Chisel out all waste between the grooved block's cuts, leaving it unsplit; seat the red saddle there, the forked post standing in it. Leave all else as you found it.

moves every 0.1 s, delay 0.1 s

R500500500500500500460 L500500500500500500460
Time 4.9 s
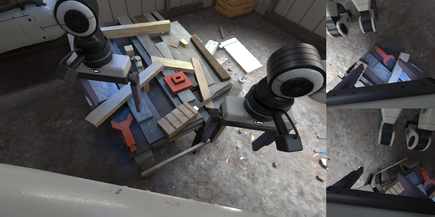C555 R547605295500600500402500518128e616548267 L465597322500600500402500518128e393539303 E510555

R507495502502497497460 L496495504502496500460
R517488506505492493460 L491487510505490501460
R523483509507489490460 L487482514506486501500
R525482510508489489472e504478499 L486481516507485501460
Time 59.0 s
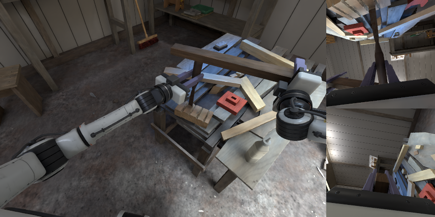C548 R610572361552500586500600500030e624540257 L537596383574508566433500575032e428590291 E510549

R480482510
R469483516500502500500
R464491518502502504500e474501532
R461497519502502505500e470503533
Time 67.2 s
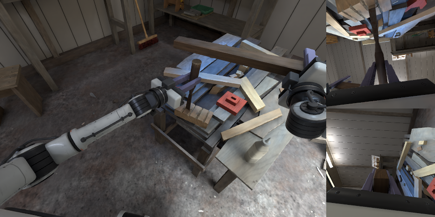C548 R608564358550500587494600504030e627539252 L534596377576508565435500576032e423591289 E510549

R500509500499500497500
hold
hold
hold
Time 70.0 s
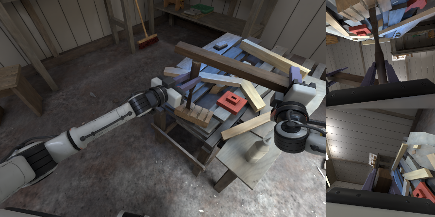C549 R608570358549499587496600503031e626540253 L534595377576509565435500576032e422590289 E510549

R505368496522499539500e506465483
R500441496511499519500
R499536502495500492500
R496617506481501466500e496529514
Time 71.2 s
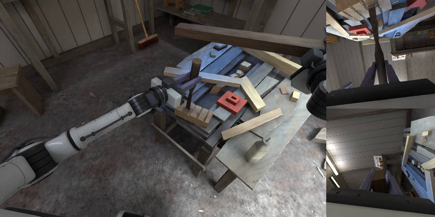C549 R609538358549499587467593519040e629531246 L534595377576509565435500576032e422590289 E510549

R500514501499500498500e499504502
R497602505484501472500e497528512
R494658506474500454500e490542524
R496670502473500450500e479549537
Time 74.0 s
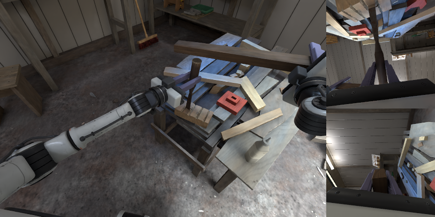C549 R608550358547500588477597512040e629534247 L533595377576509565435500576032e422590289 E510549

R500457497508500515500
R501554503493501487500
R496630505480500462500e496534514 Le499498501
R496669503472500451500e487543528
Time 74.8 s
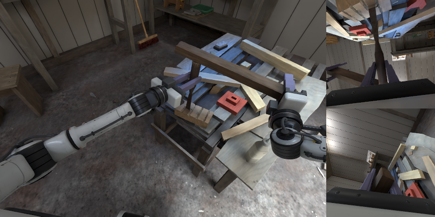C549 R607584357546500589509599495037e624545254 L533595377576509564435500576032e421590289 E510549

R503330498526500549500e514451472
R503368497522500540500e506465485
R500440497510499520500
R501535502495500492500
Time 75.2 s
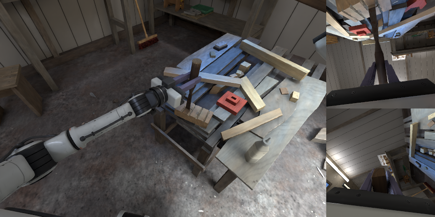C548 R608522357547498588453584527034e630527245 L534595377576509565435500576032e422590290 E510549

R497618505481500465500e498530511
R496664504474500451500e489542525
R498669500473500450500e478551537
R498590498486500474500e485531522
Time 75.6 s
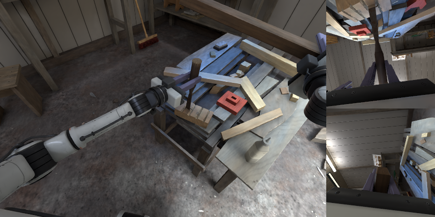C549 R607561358546500589490599505030e628537249 L533595377576509565435500576032e422590289 E510549

R498460498505499513500e508487487
R501363500520500540500e521454467 Le500499501
R503331499526499549500e516449469
R503356497523499543500e506462482 Le501502499
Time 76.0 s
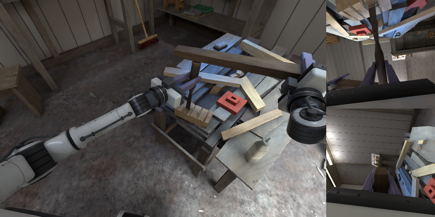C549 R607566358547499588494600504033e628537249 L533595377576509565435500576032e422590289 E510549

R500424496513499524500e502482493
R500516501499500498500e500504501
R499602505484500472500e498528509
R496657504474500454500e491543521
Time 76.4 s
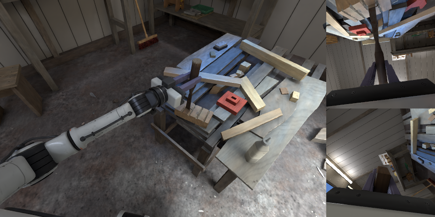C548 R608523357547498588454585526030e630527244 L534595377576509565435500576032e422591289 E510549

R497670500473500451500e480549535
R498613498482500467500e481535529
R499485499501500506500e504495494
R500410500511500526500e517470475
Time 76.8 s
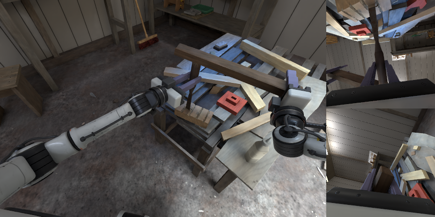C549 R607584358546499589513599495039e624546255 L533595377576509565435500576032e422590289 E510549

R498456500504499511500e508483488
R499526501495499493500e496504507
R500535501494500491500
R499508500499500497500
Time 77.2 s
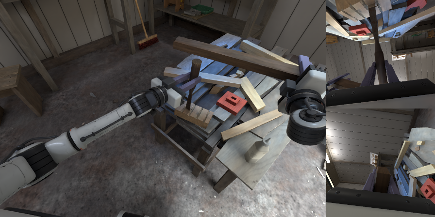C549 R607571358546501589499600499030e627540251 L534595377576509565435500576032e422590289 E510549

hold
R500502500
R500486500502500504500
R500441500509502517500 L500503500
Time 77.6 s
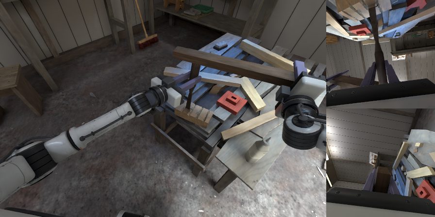C548 R607572358546501589501600499030e626540252 L533594377576509565435500576032e422590289 E510549

R500398500516503531500e508471485 Le500499500
R500381498519502538500e505465488
R500395497518502535500e501470495
R499436498512501524500e499484500
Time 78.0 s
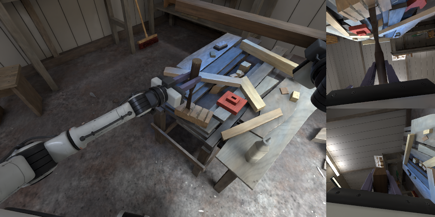C549 R607537357549500587468593518035e629531247 L534595377576509565435500576032e422590289 E510549

R500494500503500505500e499500501
R501579502488500479500e500523504
R501644502477500459500e494541514
R499671501472499451500e482550530
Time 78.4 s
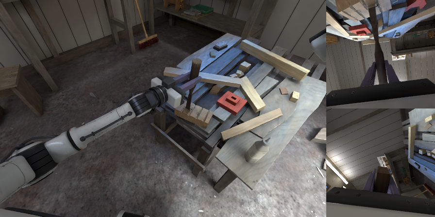C548 R607535357550501587463591520030e629531248 L534595377576509565435500576032e422591289 E510549

R499634498478499460500e477544532
R499511498499500497500e498503503 L499502500
R500398499514500529500e518463475
R500336501524500545500e519447469
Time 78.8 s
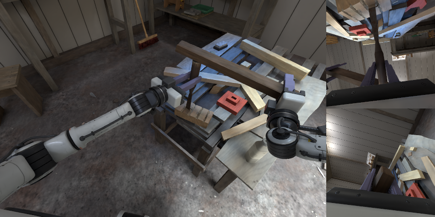C549 R607580357550500587505600497034e623544255 L533595377576509564435500576032e421590289 E510549

R499337500526500547500e509454481
R498393498518499532500e501471493
R499475498505499509500
R503570502490500482500
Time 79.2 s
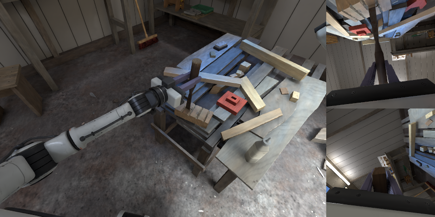C548 R606520357549501587451583527033e629526247 L534595377576509565435500576032e422590289 E510549

R500640503477500459500e496539513 Le499498501
R500670500472500450500e484549528
R498651498476499455500e475548536
R498540498494500490500e493513510
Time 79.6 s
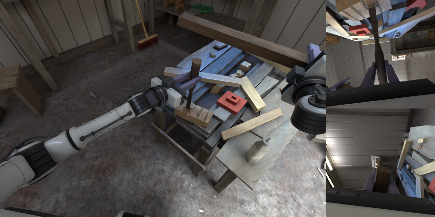C549 R607568357550501587497600501030e626540253 L533595377576509565435500576032e422590289 E510549

R500417499511500525500e516472477
R501341500523500543500e521449468 Le501500498
R500332499526500548500e510449479
R498381498520499535500e502466491
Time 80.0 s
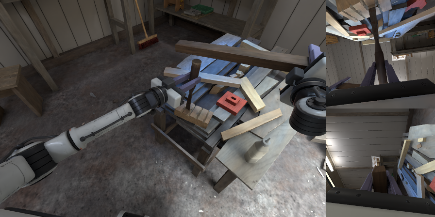C549 R607551357550501587477597512039e628535249 L533595377576509565435500576032e422590289 E510549

R497457498e500490498
R502553502493501487500e501515502
R501630503479501462500e497536511 Le499500501
R500667501472500451500e487548525
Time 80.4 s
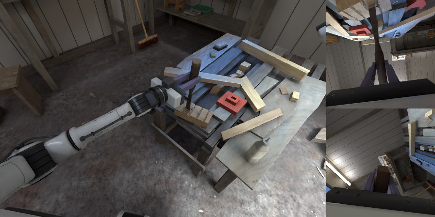C548 R607528357550500587457587524030e629528247 L533595377576509565435500576032e422590289 E510549

R499663498473499452500e475553536
R498565498490499482500e488523516
R500438499509500519500e513478482
R501350501522501541500e521451468 L499502500e500500499
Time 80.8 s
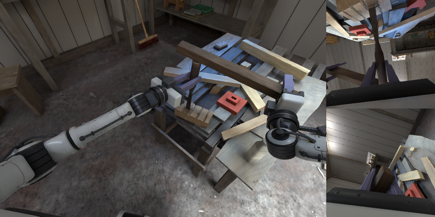C549 R606584357549500587509599495038e623545256 L533595377576509565435500576032e421590289 E510549

R500329500526500548500e513449476 Le501500500
R498368498522499539500e503462489
R498441497511499520500e500485497
R501535501496500493500e501510500
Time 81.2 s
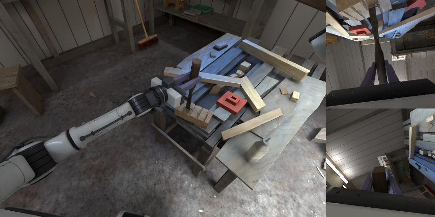C548 R607522357549500587454585526034e629526247 L534595377576509565435500576032e422590289 E510549

R501617503481500467500e499533508
R500663502473500452500e490548521
R500669499473500450500e477552536
R498589498486500474500e484528523
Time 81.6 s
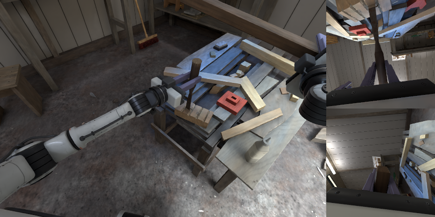C549 R607561357550501587490599505030e627537251 L533595377576509565435500576032e422590289 E510549

R499459499506500514500e509484488
R500410499512500525500
R499476499501499505500
R500533501494500491500
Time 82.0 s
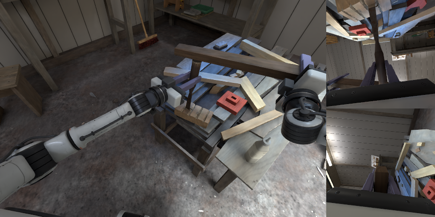C548 R607564357550500587493600504032e627538252 L534594377576509565435500576032e422590289 E510549

R500530501496500493500
R499506500500500498500
hold
R500502500
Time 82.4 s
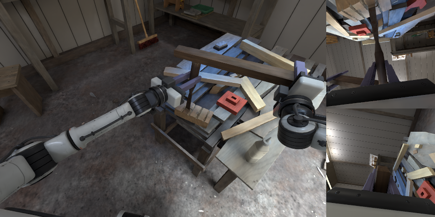C548 R607572357549500587501600500030e625542254 L533594377576509565435500576032e422590289 E510549

R500478500503500505500e503490496
R500431501510500519500e509476486
R500391501518500533500e510467482 Le500499499
R499381500521500538500e506465486
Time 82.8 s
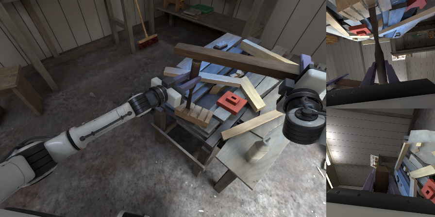C549 R607561357550500587491599505033e627538251 L533595377576509565435500576032e422590289 E510549

R499403499518500533500
R499444499510500521500
R501511501499500500500
R502595502486500474500e500526505
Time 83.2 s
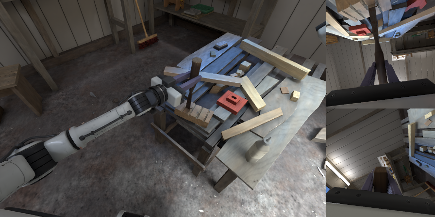C549 R606520356550501587451583527033e628525247 L534594377576509565435500576032e422590289 E510549

R502653502476500456500e493542517 Le500497500
R499670500472500450500e479551534
R498614498481499467500
R499485498503499506500
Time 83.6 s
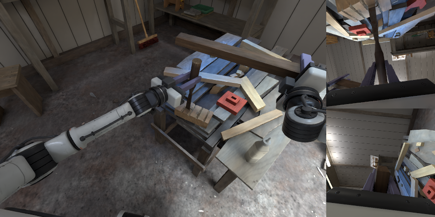C549 R607575357551500586503600498032e624542255 L534595377576509565435500576032e422590289 E510549

R501381499518501536500e521460471
R500332500526501548500e517446473 Le501501500
R497345500525500545500e507455485
R498409498516499528500e501474494
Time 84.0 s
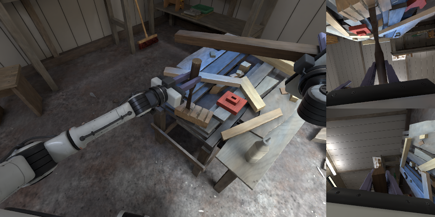C549 R607542357551501586470594517040e628532249 L534594377576509565435500576032e422590289 E510549

R500495500502499504500
R503586502488500477500
R500650502476500456500e494543516 Le499499501
R499670500472500450500e482549531
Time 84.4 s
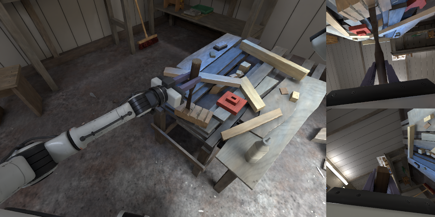C548 R607526357550501587455586525029e629530248 L533595377576509565435500576032e422591289 E510549

R498632498479500461500e476543534
R499512499498500499500e498505502
R501398499514500529500e519463474
R500336501524500545500e520447469 Le499500501
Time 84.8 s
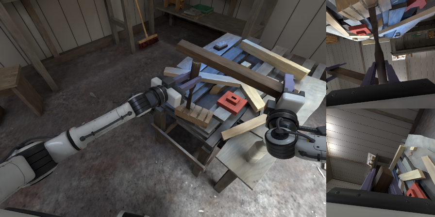C549 R607580357550500586504600498034e623544256 L533595377576509565435500576032e422590289 E510549

R498337500526500547500e508453482
R498394498518500532500
R499476499505499509500
R503571502489500480500
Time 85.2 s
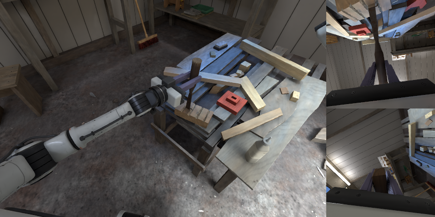C548 R606519356550501587450582528033e628525248 L534594377576508565435500576032e422590289 E510549

R501640502477500458500e496539512 Le499498501
R500669501472500450500e485548527
R498650498475499455500e475549535
R498540498494499489500e493514509
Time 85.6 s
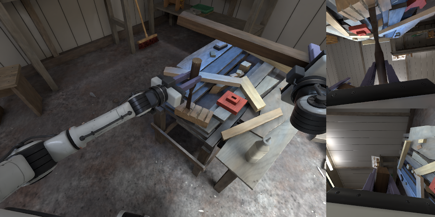C549 R607567357550500586497600501030e626539253 L533594377576509565435500576032e422590289 E510549

R500418498512500524500e516471478
R500342501523500543500e521448469 Le500500500
R499332500526500548500e510451480
R498381498520499536500e501466492
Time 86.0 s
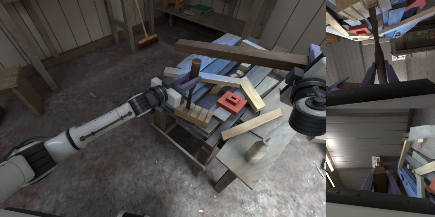C549 R607550357550500586478597512039e628534250 L533595377576509565435500576032e422590289 E510549

R498458498e500487497
R502553502493500487500e500516502
R501629503479500462500e498537511
R501668501473500451500e487548525
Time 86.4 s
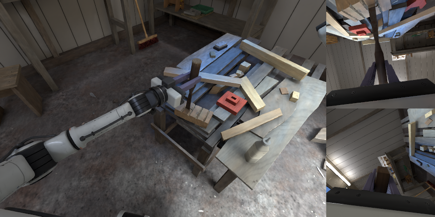C548 R607528357550501587457587524030e629528248 L534595377576509565435500576032e422590290 E510549

R499663499474500452500e475553537
R498565498490500482500e488524516
R499438498509500519500e513478482
R500415499511500522500
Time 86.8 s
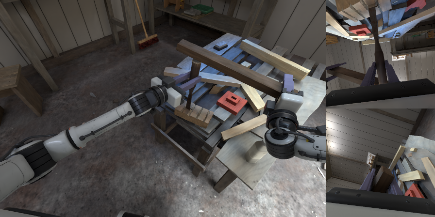C549 R606584357550499587510599495038e622546257 L533594377576509565435501576032e421590289 E510549

R498494499499499500500
R501538500494500490500
R500524500496500494500
R500503500
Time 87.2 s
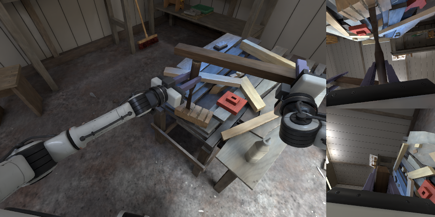C549 R607570356550501587499600500030e625541253 L533595377576509565435500576032e422590290 E510549

R500503500499500499500
hold
hold
R501477499503500505500
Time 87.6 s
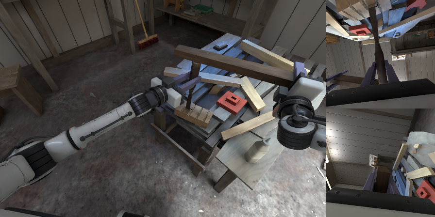C548 R607573357550500587500600500030e625542254 L533595377576509565435500576032e422590289 E510549

R503441496509500516500e511480482 L500502500
R517395490519500533500e519466461 Le500499500
R535361481526500546500e522465443
R521425487515499526500e511482466
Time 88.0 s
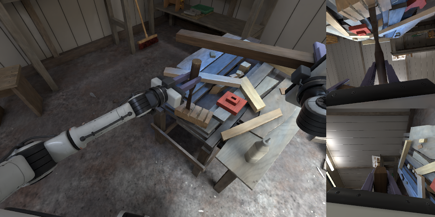C549 R608557355549501587486599507034e630534245 L533595377576509565435500576032e422590289 E510549

R483551508492499486500e492512523
R470647520475501458500e479538556
R481675510471500448500e471553557
R495585499486500474500e486527524
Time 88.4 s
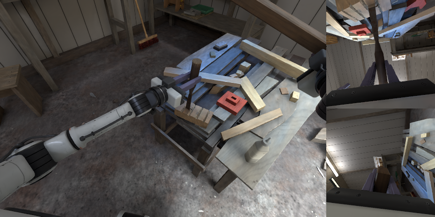C549 R609557355549501587485599508032e629536247 L534594377576509565435500576032e422590289 E510549

R497447498508499516500e509481486
R511358493522500542500e524455455 Le499500501
R531338481527499550500e523459440
R519419487515499526500e510481468
